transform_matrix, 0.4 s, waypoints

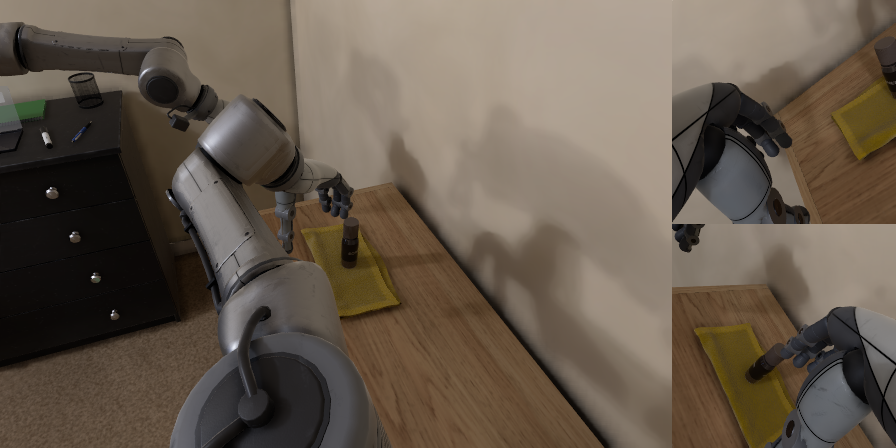R 587 249 182, 0 1 -100, 84 54 0, 96, tips 9 -5 134, 25 108 136, 7 107 136, -11 107 131. L 559 496 152, 14 0 -99, -99 4 -14, 59, tips 13 -13 134, 24 -88 135, 7 -88 135, -11 -89 132. Camera 453 -273 627, 25 73 -64, 94 -33 -1
right matrix: -0.542 0.840 -0.002 0.587 0.840 0.542 0.007 0.249 0.007 0.002 -1.000 0.182; gripper: 0.096; thumb: 0.009 -0.005 0.134; index: 0.025 0.108 0.136; middle: 0.007 0.107 0.136; ring: -0.011 0.107 0.131
left matrix: -0.041 -0.989 0.142 0.559 -0.999 0.040 -0.004 0.496 -0.001 -0.142 -0.990 0.152; gripper: 0.059; thumb: 0.013 -0.013 0.134; index: 0.024 -0.088 0.135; middle: 0.007 -0.088 0.135; ring: -0.011 -0.089 0.132

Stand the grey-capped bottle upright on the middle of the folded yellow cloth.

right matrix: -0.543 0.840 -0.003 0.586 0.840 0.543 0.006 0.248 0.006 0.001 -1.000 0.182; index: 0.025 0.107 0.136; middle: 0.007 0.108 0.135; ring: -0.011 0.108 0.131
left matrix: -0.040 -0.989 0.142 0.559 -0.999 0.040 -0.004 0.496 -0.002 -0.142 -0.990 0.153; thumb: 0.012 -0.014 0.134; index: 0.025 -0.089 0.136; ring: -0.011 -0.088 0.132
